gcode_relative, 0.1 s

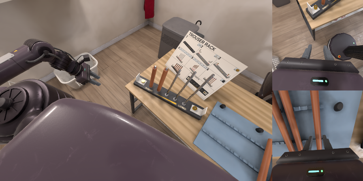R 359 -709 80, 3 0 -100, -21 -98 -1, 35. L 301 413 191, 35 -35 -87, -71 -71 0, 41. Base. Head 31 60. Camera 110 33 697, 43 26 -87, 51 -86 0

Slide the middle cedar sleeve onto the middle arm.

T1 G91 G1 X0.6 Y-0.9 Z-0.5
